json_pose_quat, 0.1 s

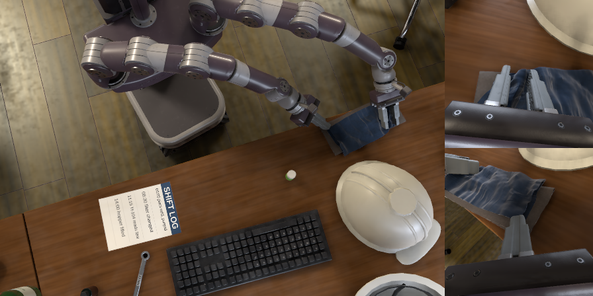R 571 339 21, 71 47 -52, 55 -84 -1, 0. L 671 531 22, 79 -15 -60, -18 -98 0, 28. Camera 724 -134 1418, -18 10 -98, 50 87 -1
{"right": {"position": [0.571, 0.339, 0.021], "rotation": [0.144, -0.837, -0.247, -0.467], "gripper": 0.000}, "left": {"position": [0.671, 0.531, 0.022], "rotation": [0.042, 0.890, -0.079, 0.446], "gripper": 0.028}}

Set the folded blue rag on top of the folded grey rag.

{"right": {"position": [0.571, 0.338, 0.018], "rotation": [0.143, -0.838, -0.248, -0.464]}, "left": {"position": [0.678, 0.535, 0.018], "rotation": [0.036, 0.890, -0.068, 0.450], "gripper": 0.039}}
